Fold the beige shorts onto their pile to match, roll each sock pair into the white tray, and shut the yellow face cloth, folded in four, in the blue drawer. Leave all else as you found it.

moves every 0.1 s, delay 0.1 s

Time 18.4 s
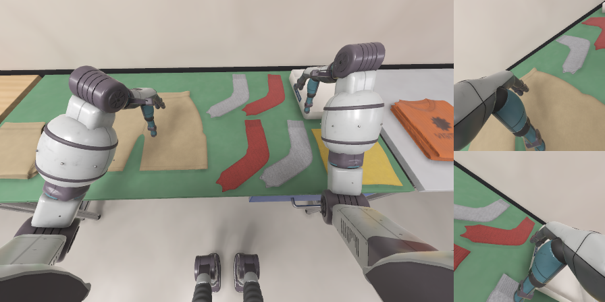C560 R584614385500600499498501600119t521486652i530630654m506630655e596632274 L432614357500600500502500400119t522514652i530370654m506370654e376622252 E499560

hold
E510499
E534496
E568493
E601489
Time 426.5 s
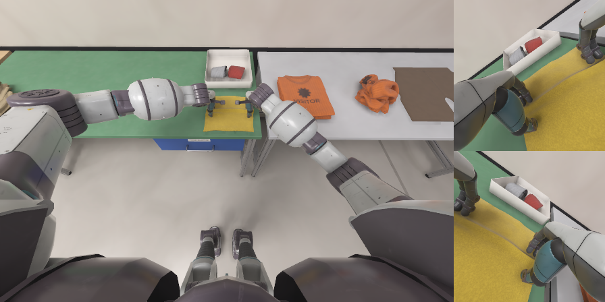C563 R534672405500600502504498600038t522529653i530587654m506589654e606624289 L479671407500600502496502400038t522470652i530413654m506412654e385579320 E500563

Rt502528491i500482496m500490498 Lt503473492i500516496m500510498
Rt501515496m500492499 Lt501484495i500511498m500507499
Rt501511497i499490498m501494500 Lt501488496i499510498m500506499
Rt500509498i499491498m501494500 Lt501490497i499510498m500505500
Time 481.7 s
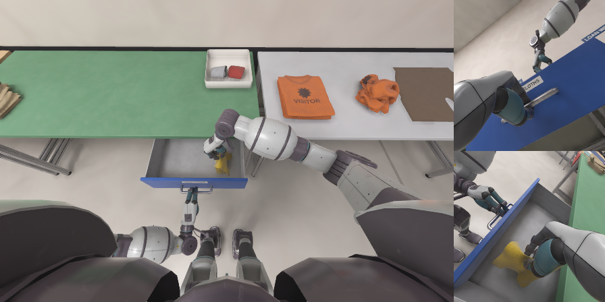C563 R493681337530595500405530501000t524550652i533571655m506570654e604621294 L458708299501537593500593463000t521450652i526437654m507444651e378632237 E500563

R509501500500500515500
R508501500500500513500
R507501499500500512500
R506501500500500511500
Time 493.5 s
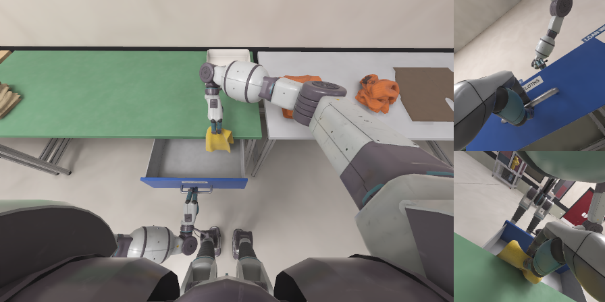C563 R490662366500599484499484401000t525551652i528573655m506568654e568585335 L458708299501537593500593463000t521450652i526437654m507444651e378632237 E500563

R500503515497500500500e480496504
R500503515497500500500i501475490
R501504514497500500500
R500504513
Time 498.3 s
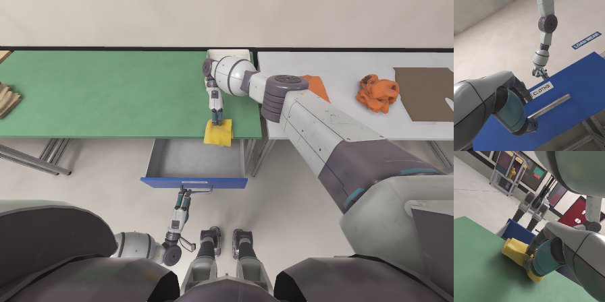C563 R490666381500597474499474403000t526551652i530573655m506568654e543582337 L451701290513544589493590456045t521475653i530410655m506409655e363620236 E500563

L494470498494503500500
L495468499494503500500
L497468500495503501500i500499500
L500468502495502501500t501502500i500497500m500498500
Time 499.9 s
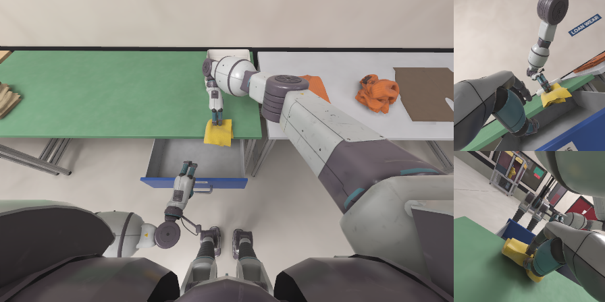C563 R490666381500597474499474403000t526551652i530573655m506568654e543582337 L464663309509566575492575434050t521477653i530407655m506407655e351603245 E500563

L519501525e519520514
L519501525500497500500e519519514
L518502525500497500500e519518515
L518501524499497500500
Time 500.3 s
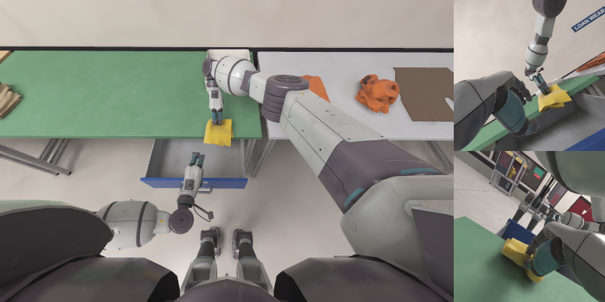C563 R490666381500597474499474403000t526551652i530573655m506568654e543583337 L472663319506566575495575434050t522477653i530407655m506407655e358612251 E500563

L518502523499498500500
L517502522500498500500
L515503521500498500500
L514503519500498500500e517511513
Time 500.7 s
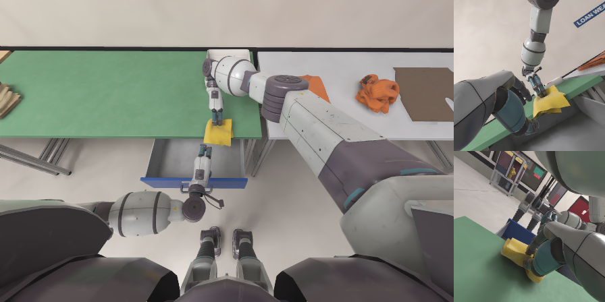C563 R490666381500597474499474403000t526551652i530573655m506568654e543582337 L480664329503566575498575434050t522477653i530407655m506407655e366618257 E500563

L513502517500498500500e515509513
L508501511
hold
hold
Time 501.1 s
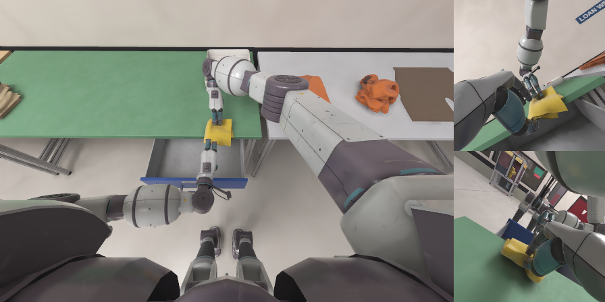C563 R490666381500597474499474403000t526551652i530573655m506568654e543582337 L484665336501567575500575433050t522477653i530407655m506407655e372622261 E500563

hold
hold
hold
R500500501 L500501499
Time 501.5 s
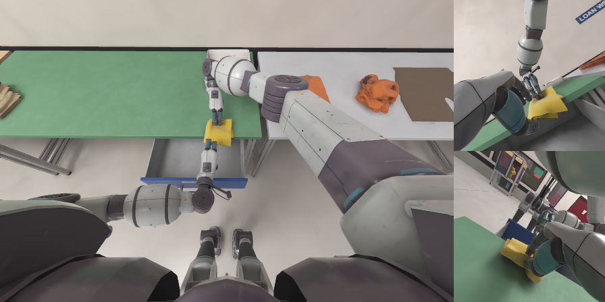C563 R490666381500597474499474403000t526551652i530573655m506568654e543582337 L484665336501567575500575433050t522477653i530407655m506407655e372622261 E500563

L500501499
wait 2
Rt499526488i499477490m501492496
R500499500t498512495i499487495m500498498
Rt496496500i499498498m500505500
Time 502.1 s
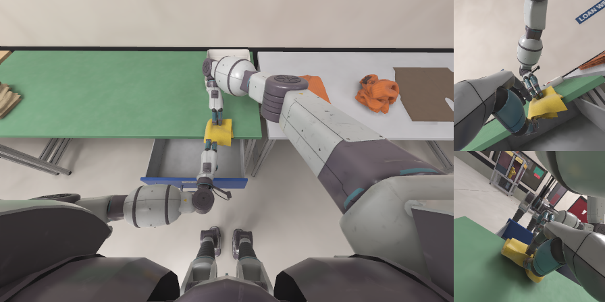C563 R490666382500597474499474403000t526551652i531573655m506568654e542582337 L484665336501567575500575433050t522477653i530407655m506407655e372622261 E500563

R500498500t495494501i499498499m500503501
Rt495490501i499501499m500506501
R500499500m500503501
R500499500t499492500i500505500m500505500
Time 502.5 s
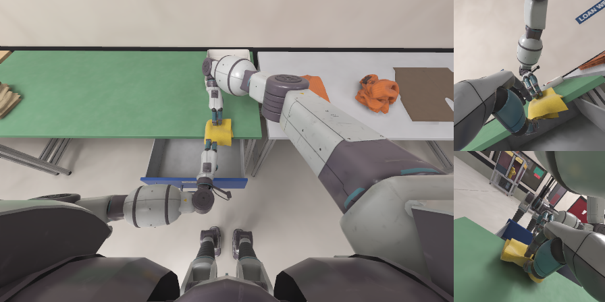C563 R490665382500597474499474403008t522544653i530572654m506572654e543582337 L484665336501567575500575433050t522477653i530407655m506407655e372622261 E500563

R500498500t500499500i500502500m500501500
Rt501497500i500504500m500504500
R501499500t501499500
R500499500t501495500i500506500m500506500
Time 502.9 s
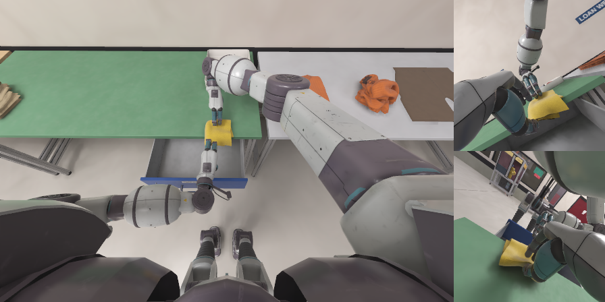C563 R490665382500597474499474403017t521539653i530576654m506577655e543582337 L484665336501567575500575433050t522477653i530407655m506407655e372622261 E500563

R500498500t500499500i500502500m500502500
Rt500496500i500504500m500504500
R500498500t500498500i500502500m500502500
R500492500502501500500t500495500i500505500m500505500
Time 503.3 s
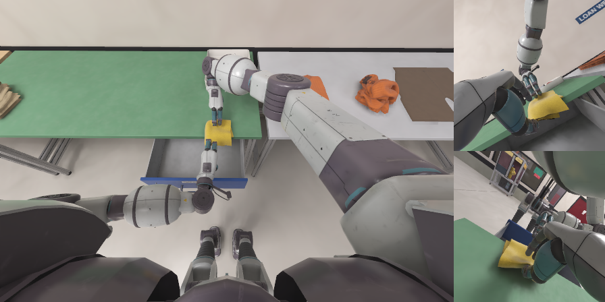C563 R490664382500597474499474403026t521535653i530581654m506581655e544582337 L484665336501567575500575433050t522477653i530407655m506407655e372622261 E500563

R501484499504503500500t500493500i500507500m500507500
R503479499505504500500t500490500i500510500m500509500e534488506
R503478498505504500500t500499500i500501500m500501500
R503478499506505500500t500499500i500501500m500501500
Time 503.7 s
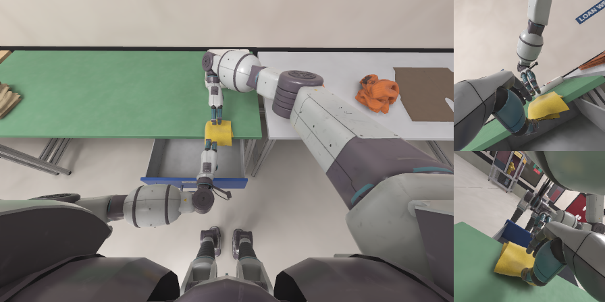C563 R490659381499598479496479402042t521527653i530589654m506589655e553579339 L484665336501567575500575433050t522477653i530407655m506407655e372622261 E500563

R503481499505506500500t500496500i500503500m500503500
R505484499503509500500t500492500i500508500m500508500
R506486500501512501500t500492500i500508500m500508500
R509487500500514501500
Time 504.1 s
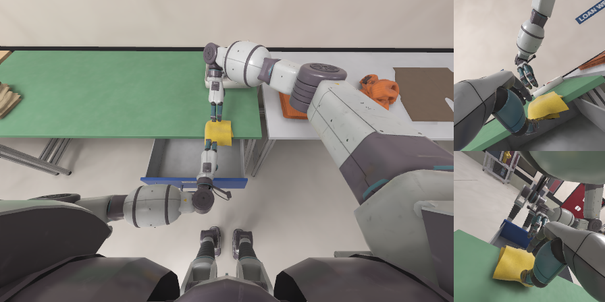C563 R492651381499599487487487402050t521523653i530594654m506593655e565576340 L484665336501567575500575433050t522477653i530407655m506407655e372622261 E500563

R512487499499515501500
R514487498499516501500e534497495
R516487498499516501500
R518487498500517501500
